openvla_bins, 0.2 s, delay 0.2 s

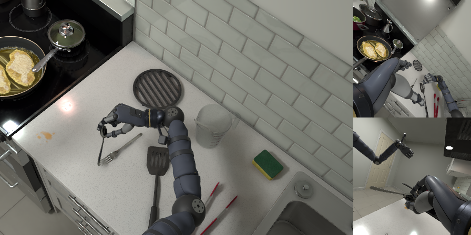R -229 44 1327, -78 48 39, -62 -57 -53, 13, tips 15 27 124, 15 66 125, 7 45 62, -10 42 56, -22 42 51. L -514 -34 1080, 92 24 32, 6 71 -70, 96, tips 15 12 123, 21 -106 124, 4 -106 125, -13 -107 122, -28 -104 102. Camera 2300, 12 -51 -85

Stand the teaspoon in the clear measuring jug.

151 121 125 148 134 149 0 128 128 128 128 128 128 128 128 128 128 128 128 128 128 128 128 128 128 128 128 128 255 128 128 128 128 128 128 128 128 128 128 128 128 128 128 128
